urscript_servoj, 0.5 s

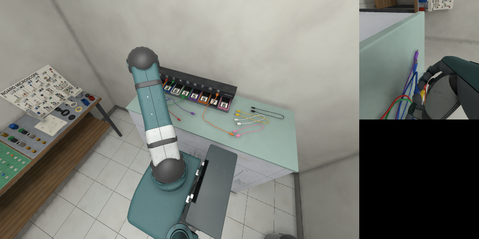R joints 50 46 124 -49 -62, 400 -434 45, -6 -75 -65, 100 -8 0, 1, tips 17 34 106, 20 56 109, 6 44 63. Torso joints 863. Base. Head -66 55. Camera -31 107 784, 23 -52 -82, -91 -41 0
servoj([0.8642, 0.7991, 2.1705, -0.8498, -1.0905])
rq_move(252)
set_thumb([0.017, 0.034, 0.106])
set_index([0.020, 0.056, 0.109])
set_middle([0.006, 0.044, 0.063])
set_torso([0.863])
set_base([0.000, 0.000, 0.0000])
set_head([-1.1508, 0.9595])

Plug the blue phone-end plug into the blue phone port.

servoj([0.8693, 0.7475, 2.1948, -0.9273, -1.1945])
rq_move(255)
set_thumb([0.019, 0.044, 0.101])
set_index([0.021, 0.046, 0.103])
